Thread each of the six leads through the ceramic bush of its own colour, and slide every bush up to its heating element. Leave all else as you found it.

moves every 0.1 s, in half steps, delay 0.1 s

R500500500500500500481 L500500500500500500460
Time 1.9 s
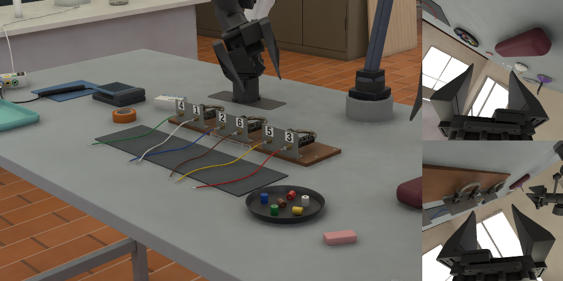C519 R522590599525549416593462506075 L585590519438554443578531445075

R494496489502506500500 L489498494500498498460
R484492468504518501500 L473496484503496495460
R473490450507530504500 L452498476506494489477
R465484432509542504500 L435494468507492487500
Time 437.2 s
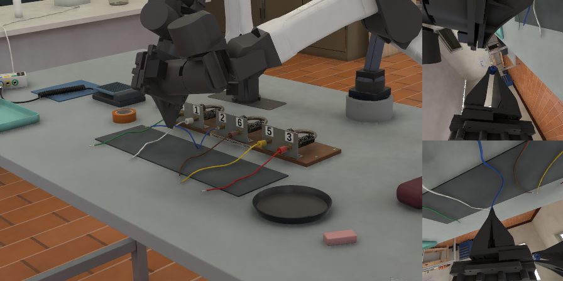C519 R475601570463582455555480419000 L465576555422513561476584451011

R504442489449476539500 L454548558502490511500
R507446487454476536500 L474512556501490515500
R509452487459478531500 L494476550500492518500
R506458483467482524500 L503470533499492516500
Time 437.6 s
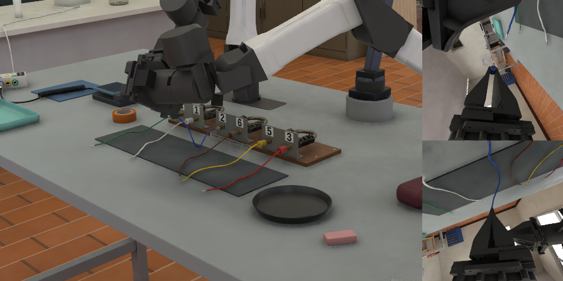C519 R477596572457565438566475429000 L459580564420509559473582450011

hold
hold
R505478485
hold
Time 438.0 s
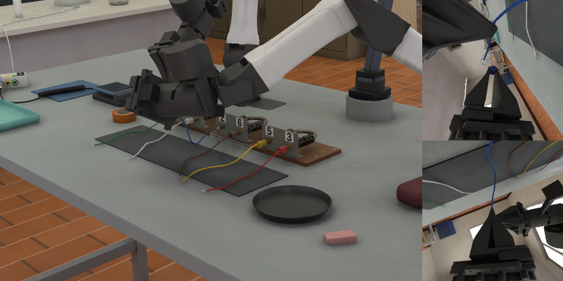C519 R476593571455556431570474434000 L460585567419510558475583450011

L500432502
L500444502500498512500
hold
hold
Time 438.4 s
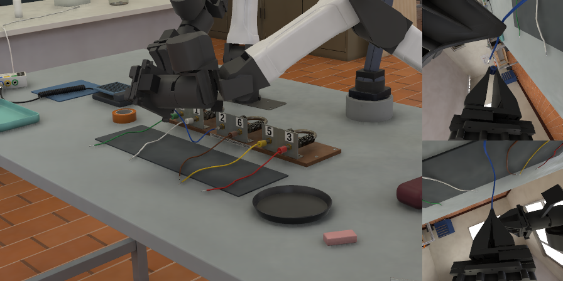C519 R476592570455555430571474434000 L460582567419508558472582449011

hold
hold
hold
hold
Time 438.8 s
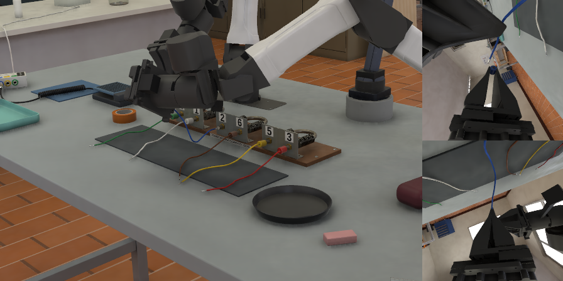C519 R476592570455555430571474434000 L460582567419508558472582449011

hold
hold
hold
hold
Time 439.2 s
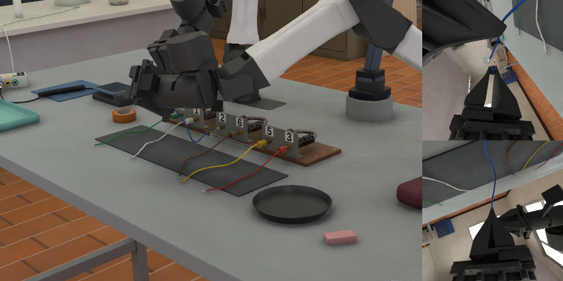C519 R476592570455555430571474434000 L460582567419508558472582449011

hold
hold
R509492496496494501500 L502452502500500510500
R508488491494496499500 L507458507495506515500
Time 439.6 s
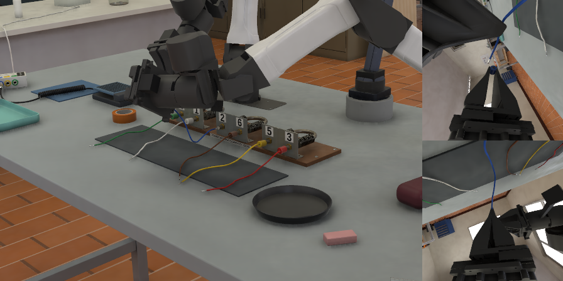C519 R476592570455555430571474434000 L460582567419508558472582449011

R509486486493498494500 L513464515492514521500
R509484486491498492500 L519464518489520524500
R511484484489498492500 L522462521486524528500
L519466518
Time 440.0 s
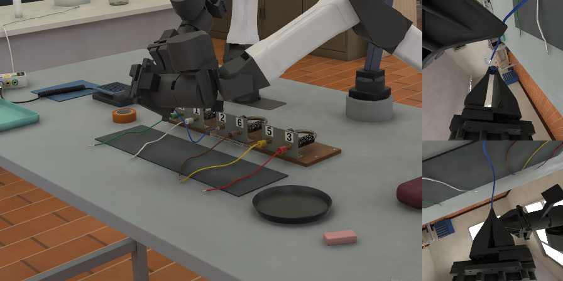C519 R476592570456555429570472434000 L461581568421506560468580449011

hold
hold
hold
hold
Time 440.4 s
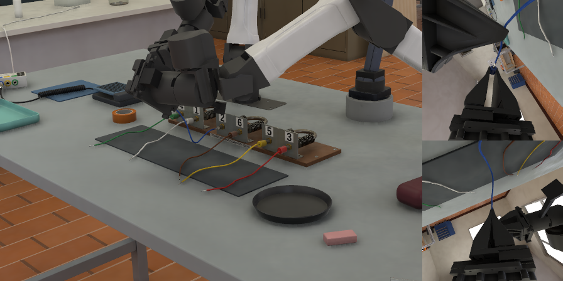C519 R477592570457555429570471435000 L462580569424505564462577449011

hold
hold
hold
hold
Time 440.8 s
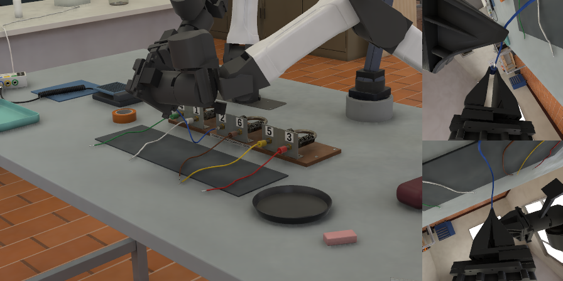C519 R477592570457555429570470435000 L462580569424505565461577449011

hold
hold
hold
hold
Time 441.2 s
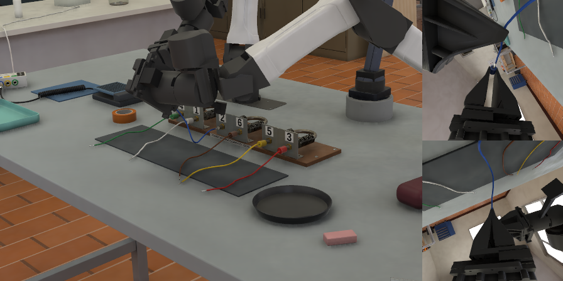C519 R477592570457555429570470435000 L462580569424504565461577449011

hold
hold
hold
hold
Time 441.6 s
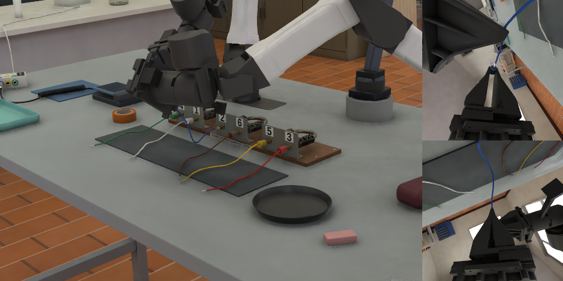C519 R477592570457555429570470435000 L462580569424504565461577449011

hold
hold
hold
hold
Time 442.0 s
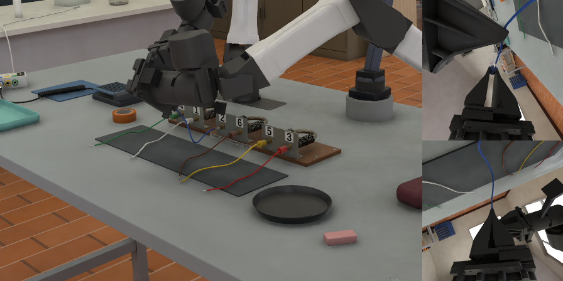C519 R477592570457555429570470435000 L462580569424504565461577449011

hold
hold
hold
hold
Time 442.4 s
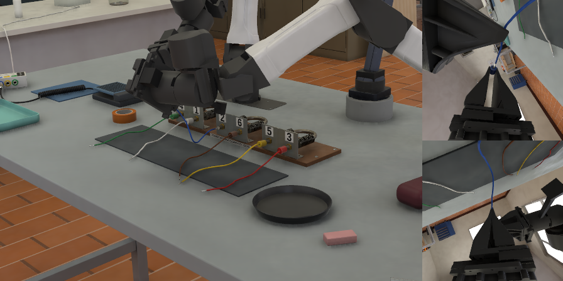C519 R477592570457555429570470435000 L462580569424504565461577449011

hold
hold
hold
hold
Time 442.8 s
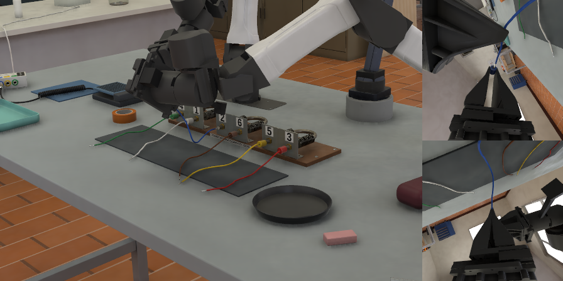C519 R477592570457555429570470435000 L462580569424504565461577449011

hold
hold
hold
hold
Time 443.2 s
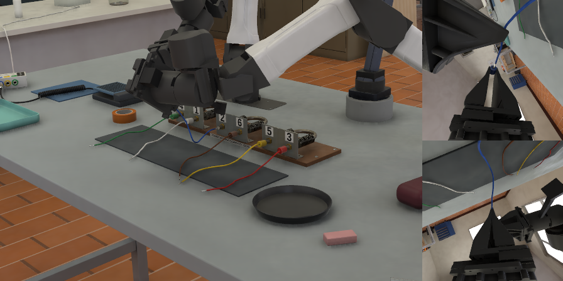C519 R477592570457555429570470435000 L462580569424504565461577449011

hold
hold
hold
hold
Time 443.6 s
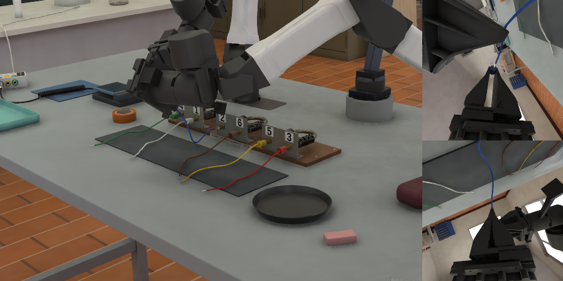C519 R477592570457555429570470435000 L462580569424504565461577449011

hold
hold
hold
hold
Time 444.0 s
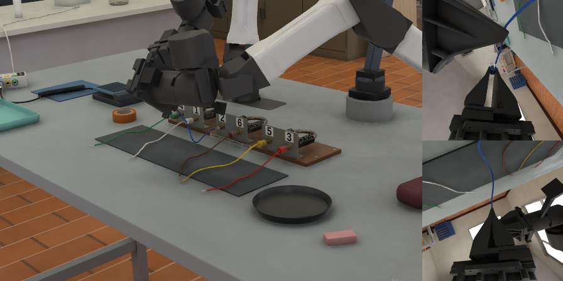C519 R477592570457555429570470435000 L462580569424504565461577449011

hold
hold
R493486494496504501500 L507480506493508513500
R484488499499510506500 L509484508491510513500
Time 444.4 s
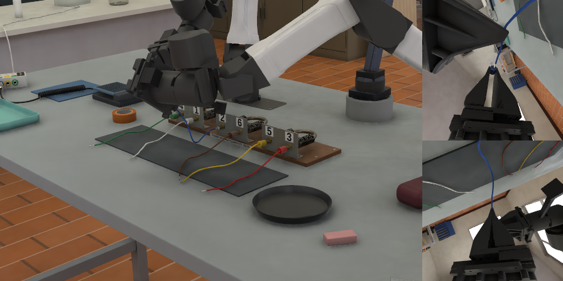C519 R477592570457555429570470435000 L462580569424504565461577449011

R482488500 L509486508489510512500
hold
hold
hold
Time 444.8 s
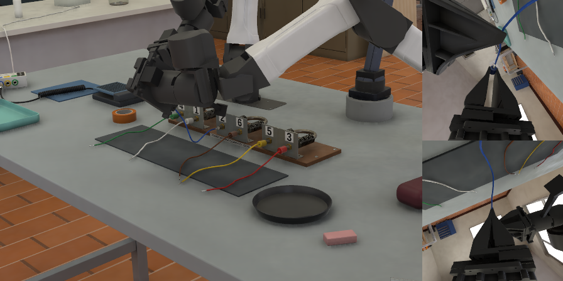C519 R476592570454555430569472433000 L463580569426504567458574448011

hold
hold
hold
hold
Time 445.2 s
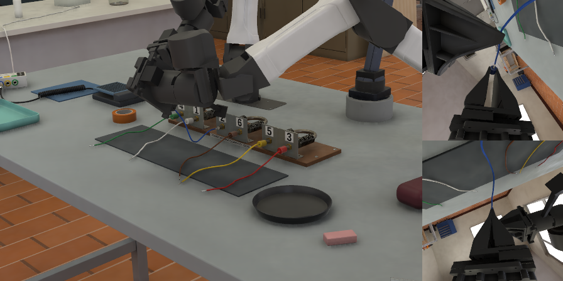C519 R476592570454555430568472433000 L463580570426504567457574448011

hold
hold
hold
hold
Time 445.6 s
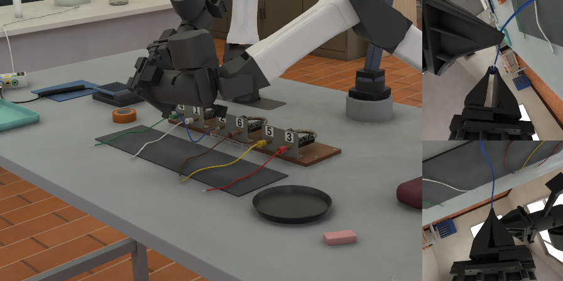C519 R476592570454555430568472433000 L463580570426504567457574448011

hold
hold
hold
R488490498499506504500 L505486505496506507500
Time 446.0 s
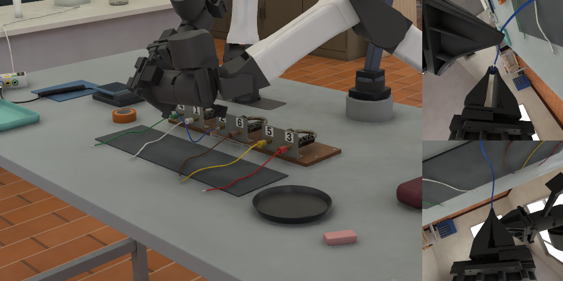C519 R476592570454555430568472433000 L463580570426504567457574448011

R486490499499508506500 L507486506494506507500
hold
L505488505494506507500
R488490498499506504500
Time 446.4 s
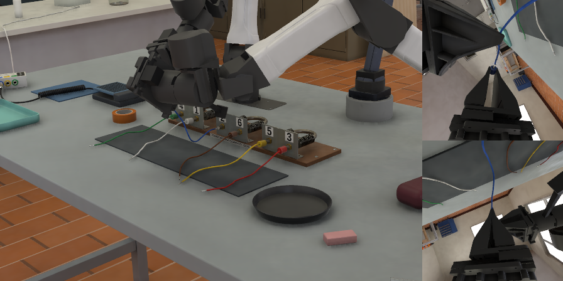C519 R475592571452555431568473431000 L463580570426504567456573447011

R491490496
hold
hold
hold
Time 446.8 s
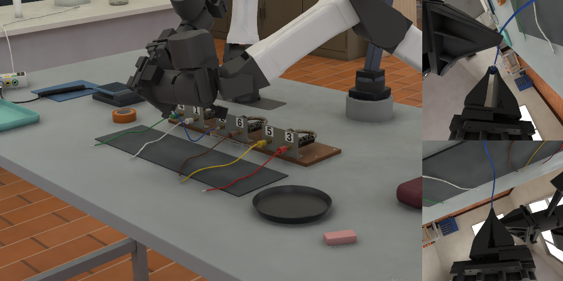C519 R474592571451555432567474431000 L463581570427504568455572447011

hold
hold
hold
hold
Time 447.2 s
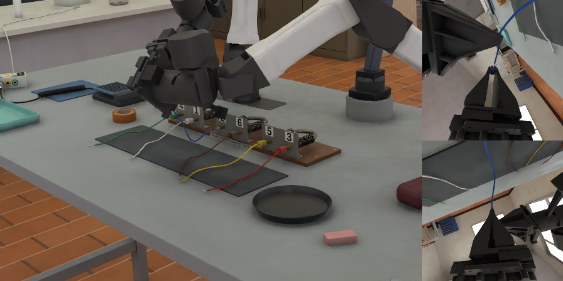C519 R474592571451555432567474431000 L463581570427504568455572447011

hold
R497490495498502502500 L511496508504506493500
L516504511507508485500
L518506512507508483500
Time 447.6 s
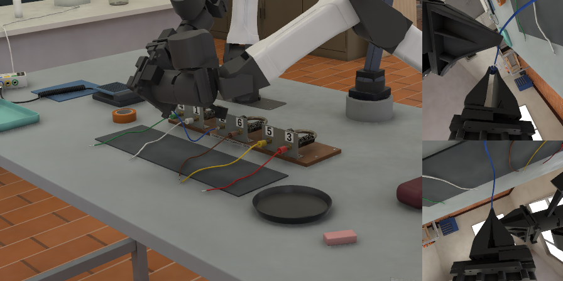C519 R474592571451555432567474431000 L463581570427504568455572447011

hold
L513500509507506487500
hold
hold
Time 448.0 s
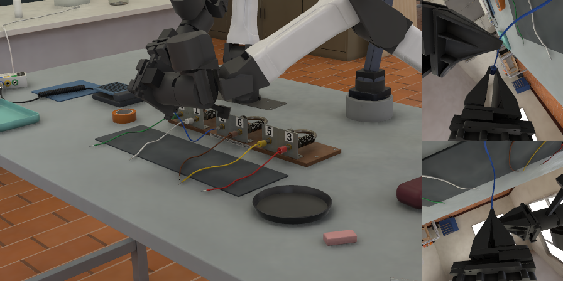C519 R474592571451555432567474431000 L465582571428506569458575449011

hold
hold
hold
hold
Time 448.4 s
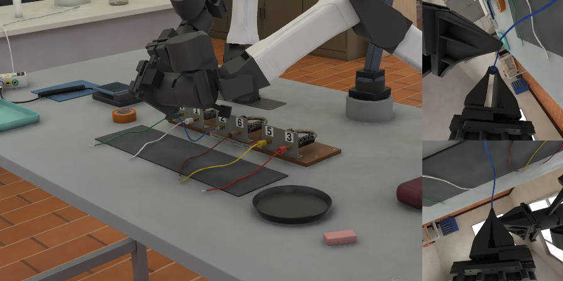C519 R474592571451555432567474431000 L465582571429507570458576450011

hold
hold
R499492496
hold
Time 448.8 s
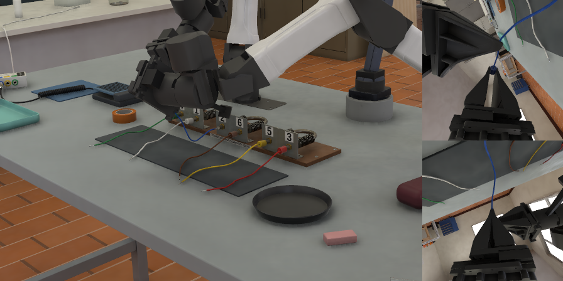C519 R474592571451555432567474431000 L465582571429507570458576450011

hold
hold
hold
hold
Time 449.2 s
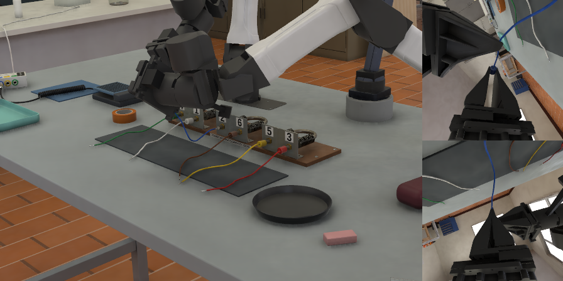C519 R474592571451555432567474431000 L465582571429507570458576450011

hold
hold
hold
hold
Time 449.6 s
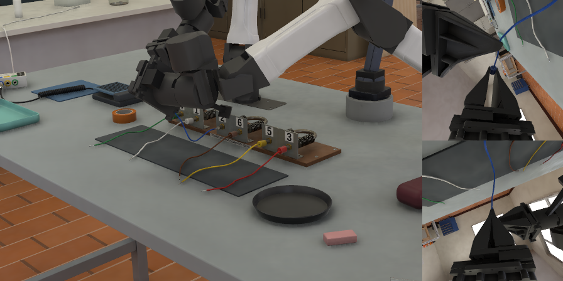C519 R474592571451555432567474431000 L465582571429507570458576450011

R497492495
hold
hold
hold
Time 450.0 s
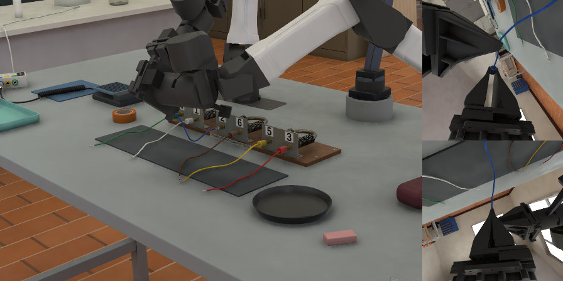C519 R474592571451555432567474431000 L465582571429507570458576450011

hold
hold
hold
hold
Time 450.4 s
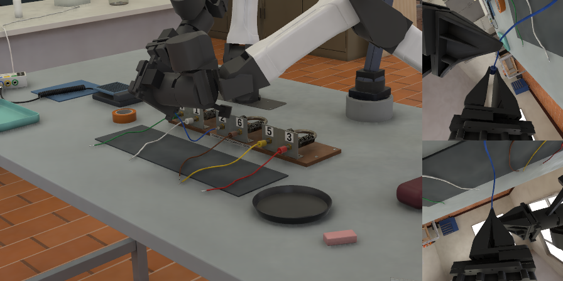C519 R474592571451555432567474431000 L465582571429507570458576450011

hold
hold
hold
hold
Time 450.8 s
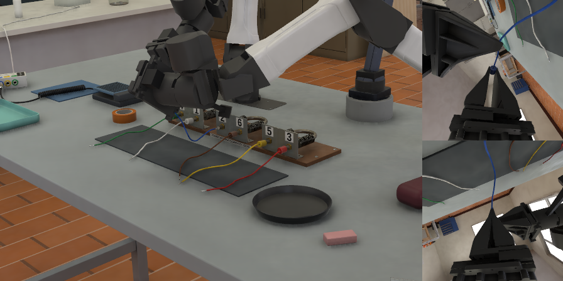C519 R474592571451555432567474431000 L465582571429507570458576450011

hold
hold
hold
hold
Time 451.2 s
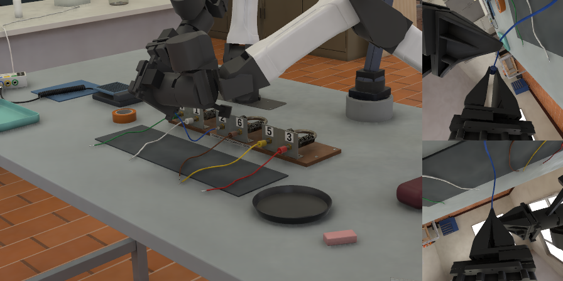C519 R474592571451555432567474431000 L465582571429507570458576450011

hold
hold
hold
hold
hold
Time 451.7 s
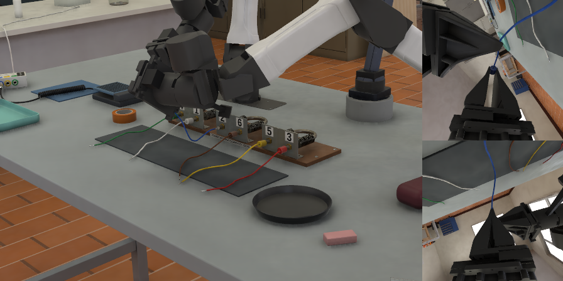C519 R474592571451555432567474431000 L465582571429507570458576450011

hold
hold
hold
R499490494495504497500 L511500506501506494500
R500490492491508492500 L516504509499510494500
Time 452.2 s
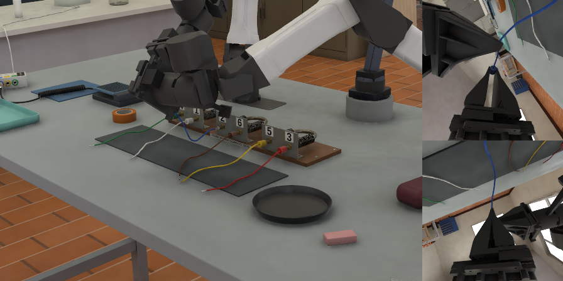C519 R474592571451555432567474431000 L465582571429507570458576450011

R502490490488512487500 L522510513500514492500
R502490490489512485500 L526512513500514492500
L522508513500514492500
R502490492491508492500 L518504510499510494500
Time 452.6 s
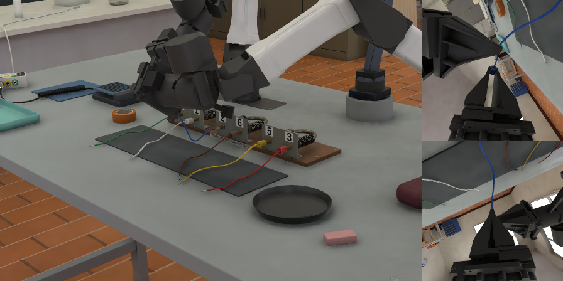C519 R475592570451555432563469429000 L467584572431509572459577452011

hold
R499492494
hold
hold
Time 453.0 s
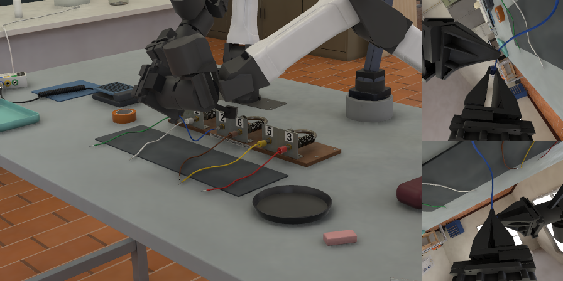C519 R475592570451555432561466429000 L468585572433510574459578452011

hold
hold
hold
hold
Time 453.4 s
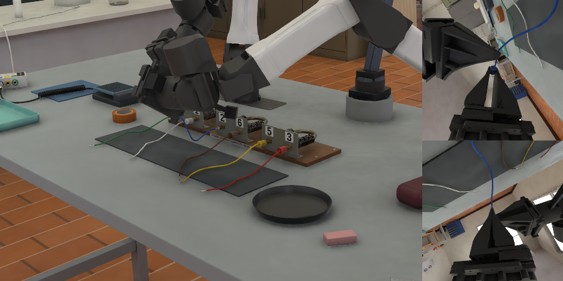C519 R475591570451555432561466429000 L468585572433510574459578452011

hold
hold
hold
hold
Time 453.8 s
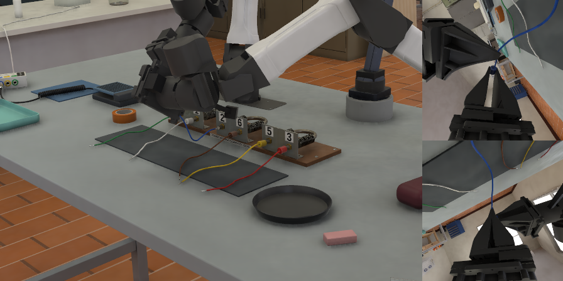C519 R475591570451555432561466429000 L468585572433510574459578452011

hold
hold
hold
hold
